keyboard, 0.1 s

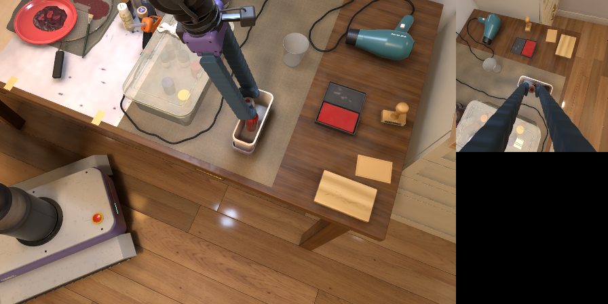R 33 741 429, 27 96 6, -17 11 -98, 26. Camera 875, -2 93 37, 100 2 0

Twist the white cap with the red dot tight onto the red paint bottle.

> d1 f2 s3 l1 x25
